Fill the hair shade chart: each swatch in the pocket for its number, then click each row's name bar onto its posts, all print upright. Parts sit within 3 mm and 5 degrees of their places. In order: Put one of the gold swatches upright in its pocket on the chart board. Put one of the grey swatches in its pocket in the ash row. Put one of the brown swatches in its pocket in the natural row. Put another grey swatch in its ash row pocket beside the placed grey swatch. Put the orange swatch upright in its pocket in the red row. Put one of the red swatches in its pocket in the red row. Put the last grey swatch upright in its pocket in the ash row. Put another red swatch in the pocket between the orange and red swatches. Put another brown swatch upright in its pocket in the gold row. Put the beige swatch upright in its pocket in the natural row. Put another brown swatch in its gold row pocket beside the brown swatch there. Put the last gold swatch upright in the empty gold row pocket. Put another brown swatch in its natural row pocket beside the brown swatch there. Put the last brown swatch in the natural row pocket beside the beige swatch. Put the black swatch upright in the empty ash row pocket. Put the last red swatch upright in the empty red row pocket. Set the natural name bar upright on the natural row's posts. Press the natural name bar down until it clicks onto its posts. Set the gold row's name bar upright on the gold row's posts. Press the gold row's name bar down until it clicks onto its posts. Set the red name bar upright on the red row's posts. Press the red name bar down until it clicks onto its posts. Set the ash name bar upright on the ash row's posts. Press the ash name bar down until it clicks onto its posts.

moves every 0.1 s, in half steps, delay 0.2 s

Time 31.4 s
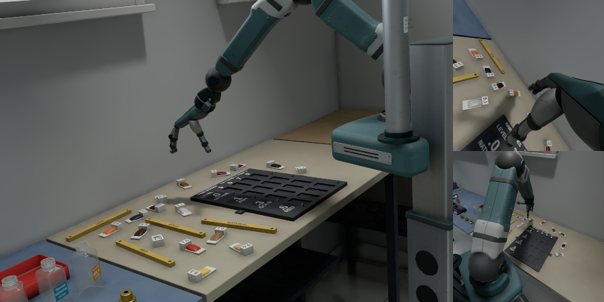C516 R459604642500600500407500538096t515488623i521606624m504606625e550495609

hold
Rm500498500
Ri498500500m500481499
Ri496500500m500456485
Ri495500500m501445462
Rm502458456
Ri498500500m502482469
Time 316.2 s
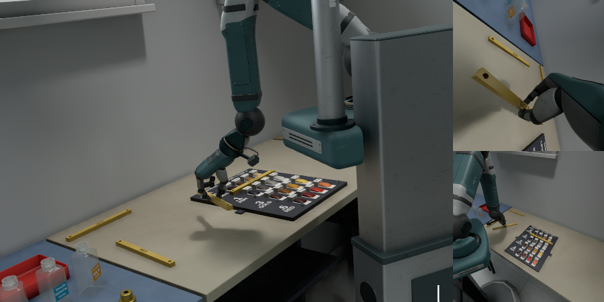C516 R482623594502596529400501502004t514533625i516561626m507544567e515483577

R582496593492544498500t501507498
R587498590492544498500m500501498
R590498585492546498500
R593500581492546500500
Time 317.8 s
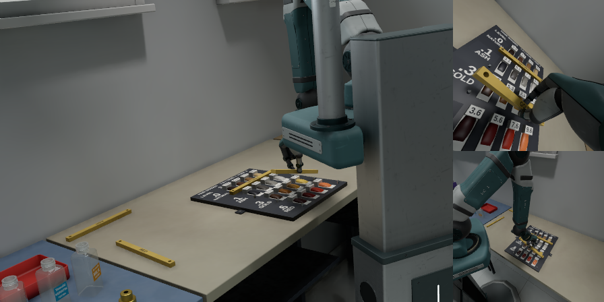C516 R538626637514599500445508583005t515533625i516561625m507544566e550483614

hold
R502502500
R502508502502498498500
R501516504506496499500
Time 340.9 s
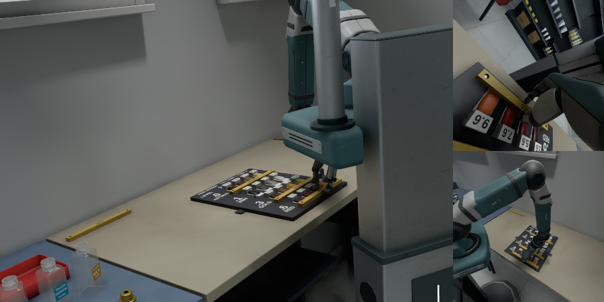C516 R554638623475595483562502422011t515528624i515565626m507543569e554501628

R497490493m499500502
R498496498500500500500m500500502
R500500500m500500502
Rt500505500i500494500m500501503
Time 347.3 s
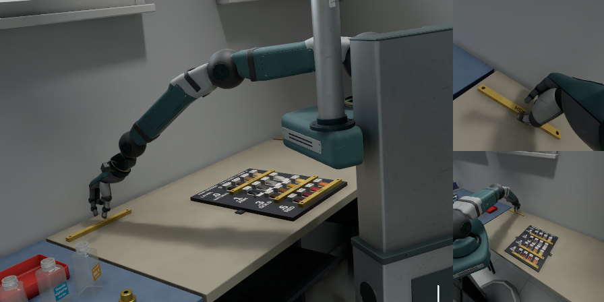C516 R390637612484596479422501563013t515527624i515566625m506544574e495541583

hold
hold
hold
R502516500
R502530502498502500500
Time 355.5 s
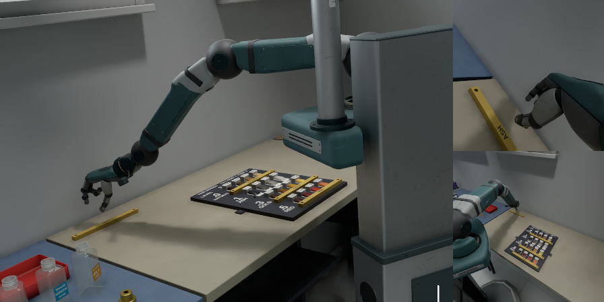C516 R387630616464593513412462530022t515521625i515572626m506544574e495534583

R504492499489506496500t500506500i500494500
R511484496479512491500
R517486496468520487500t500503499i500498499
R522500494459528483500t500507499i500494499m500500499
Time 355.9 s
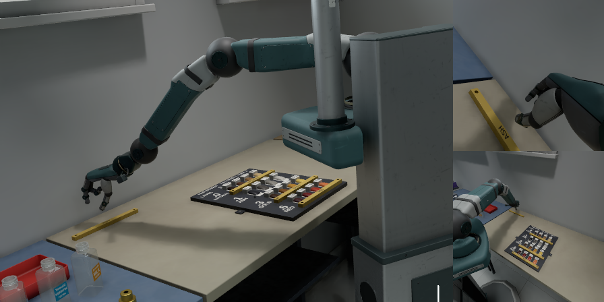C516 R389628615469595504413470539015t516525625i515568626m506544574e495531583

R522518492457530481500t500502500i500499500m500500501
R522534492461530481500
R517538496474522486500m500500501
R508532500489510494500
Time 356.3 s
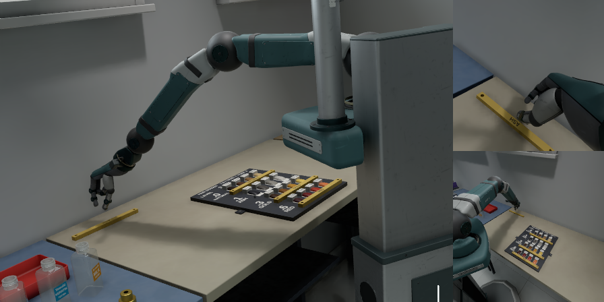C516 R394632613479596483421494561011t516528625i515566625m507543574e495531583

R504522501497504497500
R500510500
R500504500
hold
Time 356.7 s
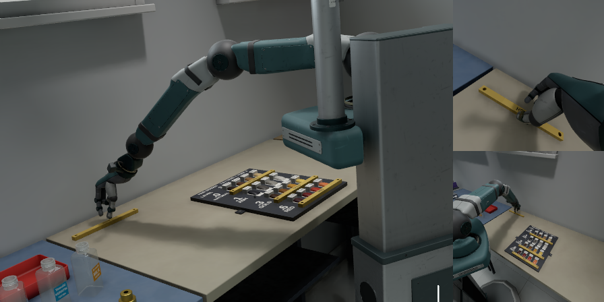C516 R395637612481596478424500565012t515528625i515567625m507543575e495535584

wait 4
R500498500
hold
hold
hold
R500516500
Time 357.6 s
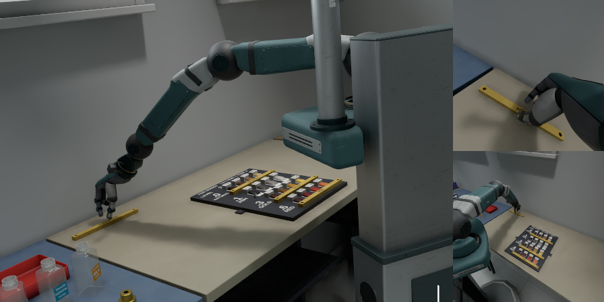C516 R395637612481596478424500565012t515528625i515567625m507543575e495535584

R500530502
R500528502
R502518500
R502510500
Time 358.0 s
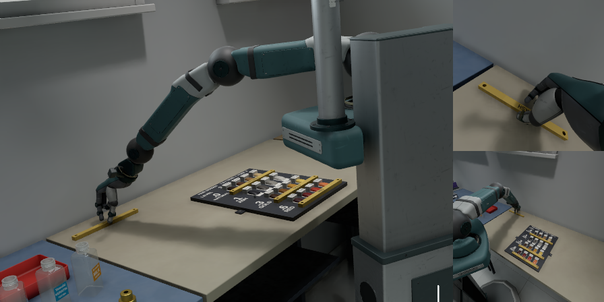C516 R395642613481596478424500565012t515528625i515567625m507543575e495540584

hold
hold
R500500500t500506500i500495500
hold
Rt499507500i500495500
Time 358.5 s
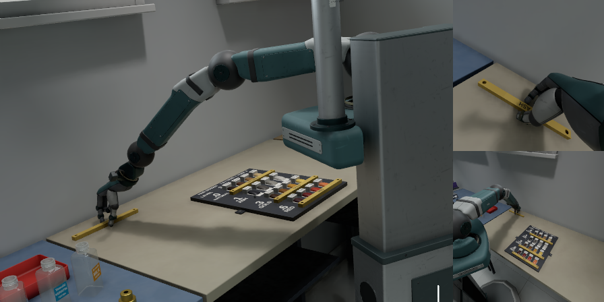C516 R395643613481596478424500565012t516527625i515566625m507543575e495541584

Rt499506500i500495500
Rt499501499i500495500
Rt500504499i501496499m500500499
Rt500508497i501493497m500500497
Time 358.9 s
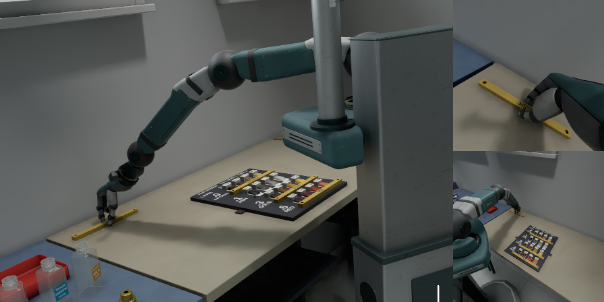C516 R395643613481596478424500565004t515533625i515562626m507543575e495541584

Rt501509497
Rt501510497i501493498m500500497
Rm500500497
Rt500506499i501494499m500500497
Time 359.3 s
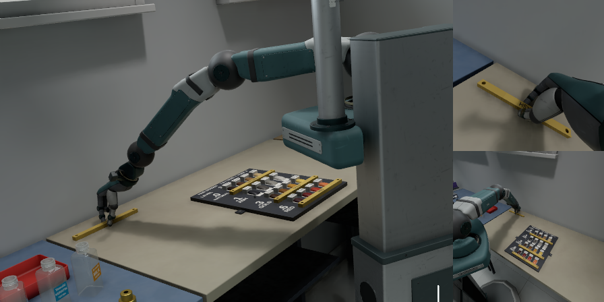C516 R395643613481596478424500565003t515534624i515561625m507544572e495541584

Rt500505499i500495499m500500497
hold
hold
R498500500507490495500
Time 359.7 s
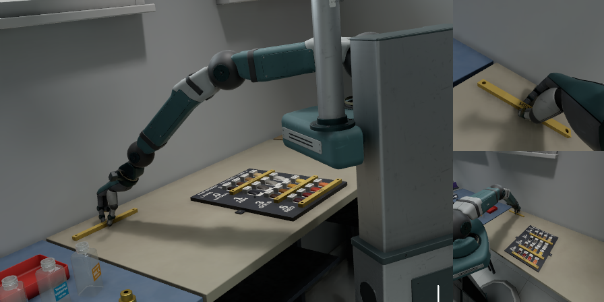C516 R395643613481596478424500565003t515534625i515561626m507544568e495541584

R497498497512480490500
R497498497519472488500
R497498495524464485500
R497498495526460485500
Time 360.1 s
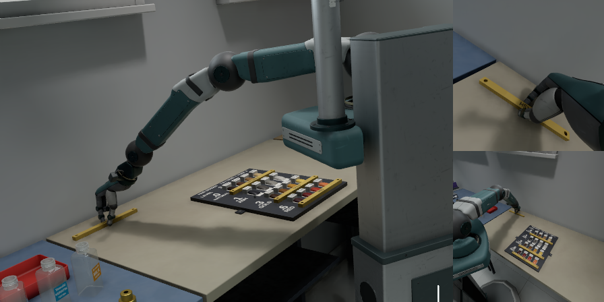C516 R395643612488598483418500557003t515534625i515561626m507544568e495542583

R497498495527460489500
R499500494526460491500
R499500494526460491500
R501500494528460494500
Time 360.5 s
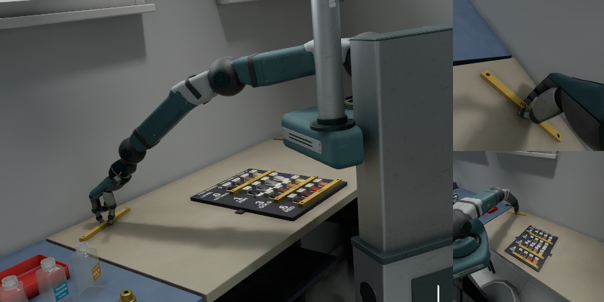C516 R394643612500600502405499530003t516534625i515561626m507544568e495545582

R501500494529462498500
R501500496527466500500
R501498496520474500500
R500482498512486501500
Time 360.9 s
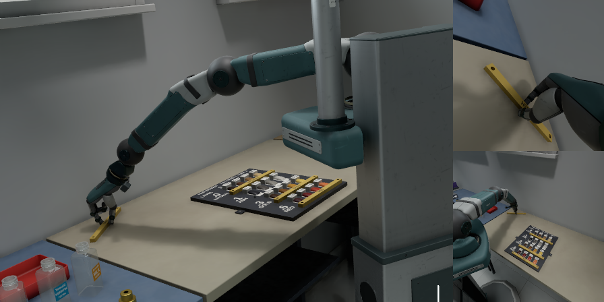C516 R394643612500597523400500501003t516534625i515561626m507544568e494543580

R500464498
R502448500
R504440501
R510446508495506497500
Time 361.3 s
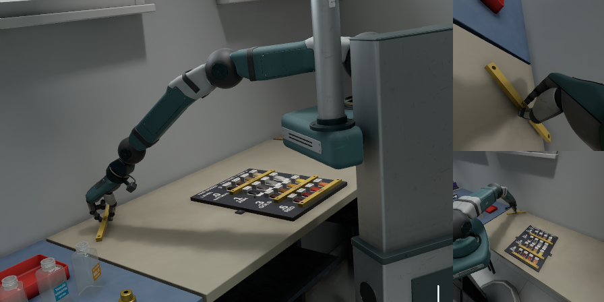C516 R394638612497595531400500492003t515534625i515561626m507544568e494535580

R523458517489514496500
R544466532481530494500
R568468547471544492500
R586470557466556488500
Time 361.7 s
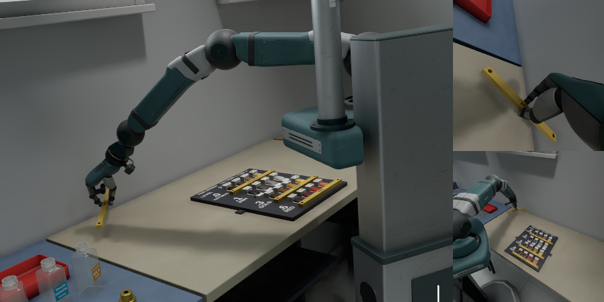C516 R398627614501597525400501500003t515534625i515561626m507544568e496523582

R597476562462566488500
R601482561460572487500
R604486559462574486500t501506499i501493498
R605488555464574486500t501507498m500500499
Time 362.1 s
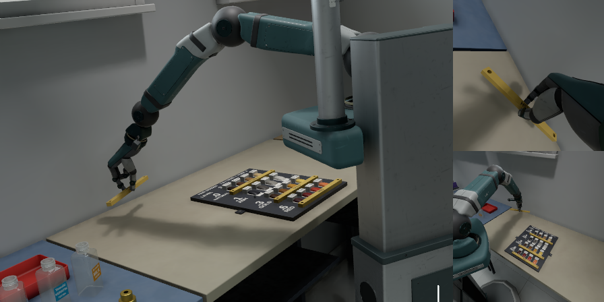C516 R418621625513599495410514541003t515534625i515561626m507544568e503511590

R604490551468574485500t501508498i501492497m500500498
R602494547470574485500
R601496544471576483500m500500498
R600498540473576484500i501492498
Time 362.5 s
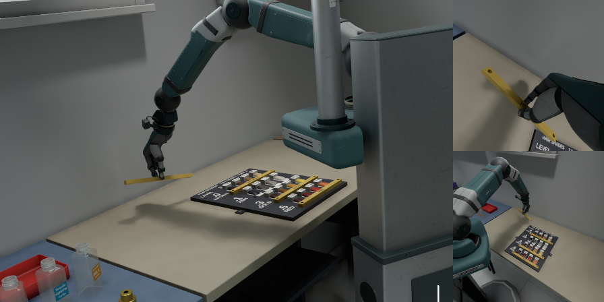C516 R443619635508591459453540579003t515534625i515561625m507544566e511503598

R599498534475578482500m500501499
R596500529478578481500
R595500525479578481500
R593500522480576479500
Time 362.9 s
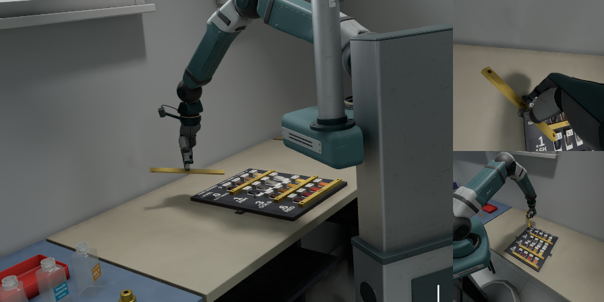C516 R461618641492582444501556583003t515534625i515561626m507544565e519499604

R592502518483576476500
R587504515483576474500
R584504510486576472500
R580504507486576470500
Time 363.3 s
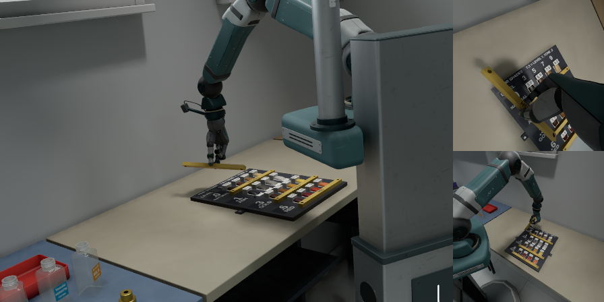C516 R483618646469577445559561553003t515534625i515561626m507545565e526497610

R580504507487576466500
R577506504489574465500
R573508503490572461500
R567512500490570459500
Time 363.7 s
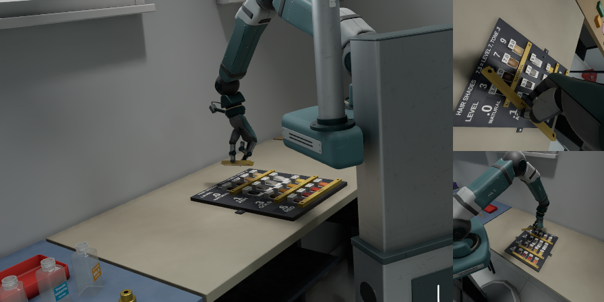C516 R501619649460582459589545504003t515534625i515561626m507545565e532497615

R565516502491568455500
R557518502493560458500
R547522502496550462500
R533524499496536471500
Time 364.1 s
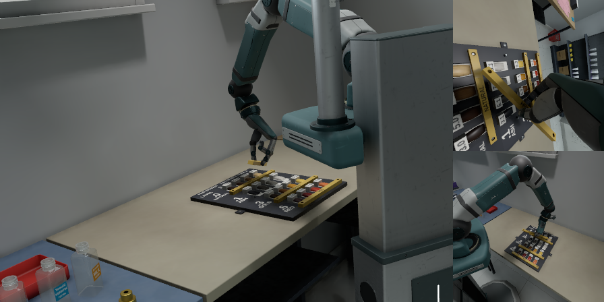C516 R514621650468590471590519460003t515534625i515561626m507545565e536504622

R521524498498522481500
R510518500500510490500t501507498i501493498
R502510500t501505499i501495499m500499501
R498504500500500500500m500499502
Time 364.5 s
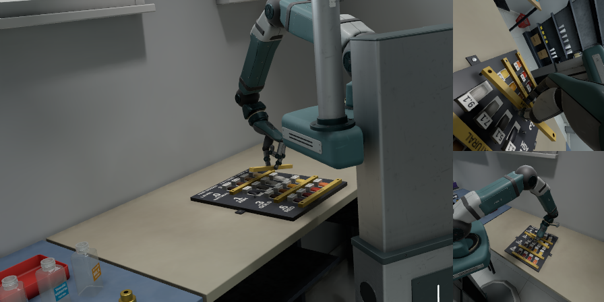C516 R522627650479595475579501439003t515534625i515561626m507545565e537510625

R498500500
hold
hold
R502506502496500499500
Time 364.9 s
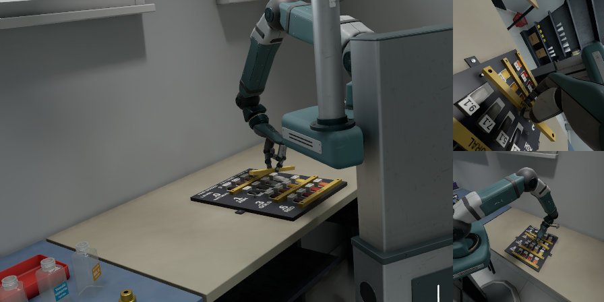C516 R522628650480595475579501439003t516534625i516561626m507544567e536511625

R503512507494500499500
R503514507
R502510502498500500500
R500504500
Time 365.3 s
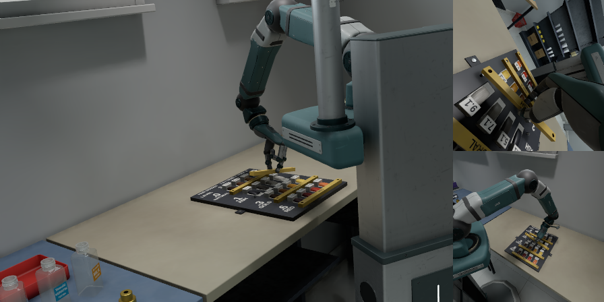C516 R522630651480594473579499439003t516534625i516561626m507544567e536515626

hold
hold
hold
R502500500
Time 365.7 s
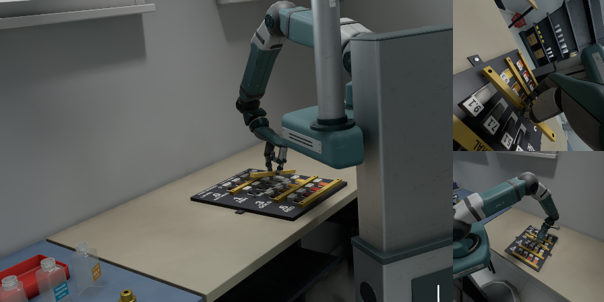C516 R522630651480594472579498439003t516534625i516561626m507544567e536515627

R502500500498498500500
hold
hold
R500502502500500500500
R500506500
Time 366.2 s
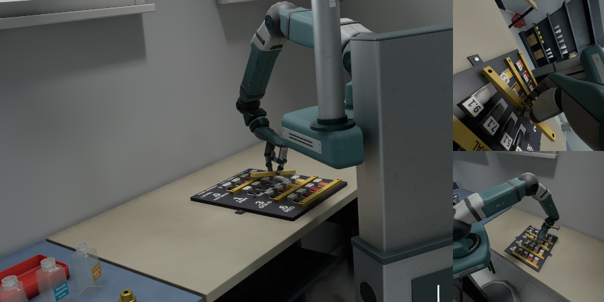C516 R522630651481594471579498439003t516534625i516561626m507544567e536516627

R500506500
R500506500
R500506500
R500506500
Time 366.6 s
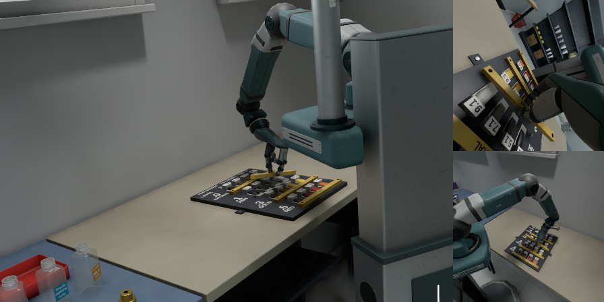C516 R522632651481594471579498439003t516534625i516561626m507544567e536517627

R498514498
R497524495500500498500
R495526495
R497520497502500498500
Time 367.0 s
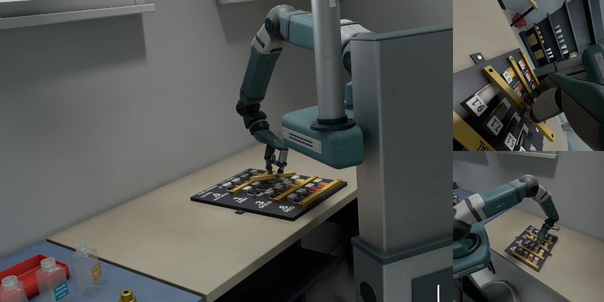C516 R522635651481594471579497439003t516534625i516561626m507544567e535520628

R498512498
hold
R500500500500500500500
hold
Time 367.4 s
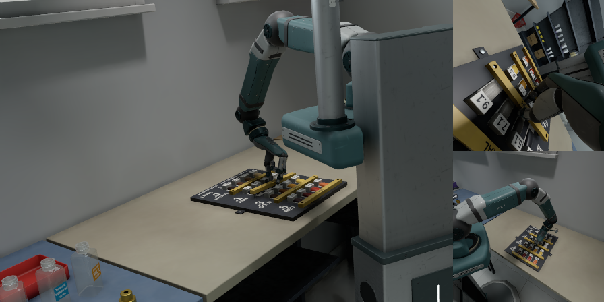C516 R521638650482594472579497439003t516534625i516561626m507544567e535522628

hold
R502500500500500502500
R502500500500498502500
R500500500500498502500
R500502500
R500504498
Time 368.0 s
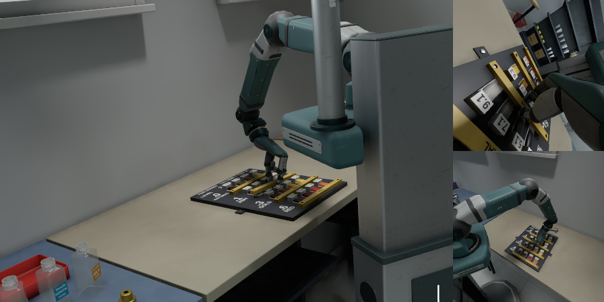C516 R521638650481594472580498440003t516534625i516561626m507544567e535522628

R500504498
hold
hold
R500500500
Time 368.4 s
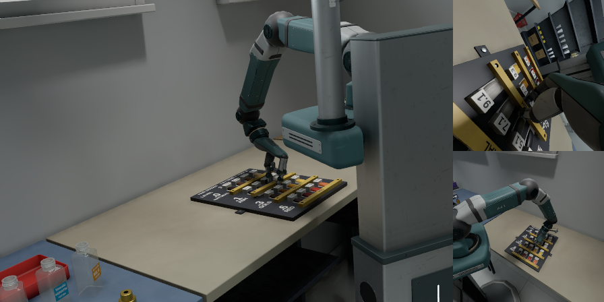C516 R521639650481594472580498440003t516534625i516561626m507544567e535522628

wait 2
Rt500503499i500497499m500500501
Rt499500500i500499500m500500499
Rt500498500i500502500m500500499
Rt500496500i500504500m500500499
Rt500493499i500506499m500500502
Rt499495499i499504499m500498504
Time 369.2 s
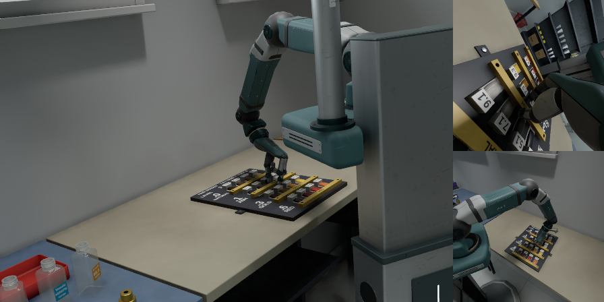C516 R521639650481594472580498440006t516532625i516563626m507544566e535522628

Rt499498500i499501500
Rm499499504
R500496500t500501500i500499500
R500488500
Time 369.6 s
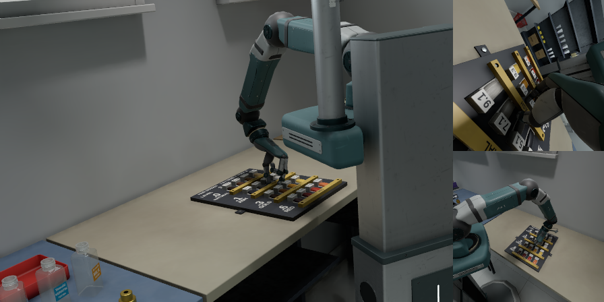C516 R521639650481594472580498440012t515527625i515567626m507542570e535522628

R502484498m500501502
R503486495
R503490495
Rm500501501
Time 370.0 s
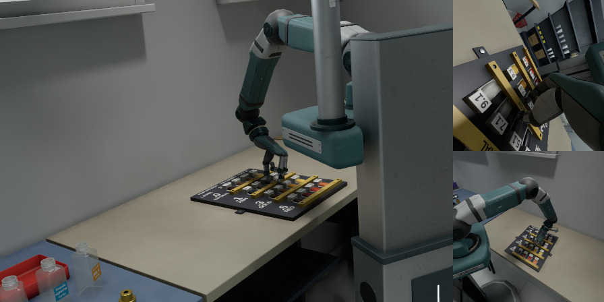C516 R521636650481594472580498440011t515528624i515566625m506542572e535520627

Rm500501501
Rt499505500i500495500
hold
Rt500505500i501495500
